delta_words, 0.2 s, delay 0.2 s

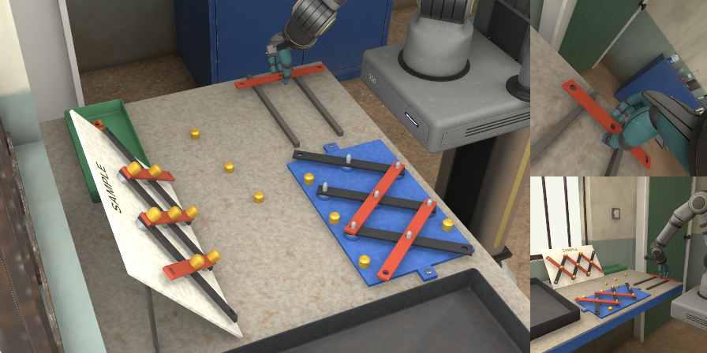R 45 809 1234, 0 100 1, -38 -1 93, 30, tips 13 18 104, 20 61 105, 5 61 105. Base. Camera 830, 1 66 75, 100 -2 0

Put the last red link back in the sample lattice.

R right 1 down 1 near 1 tipaway 0 close 15t500508500i500491500m500491500 B500500500
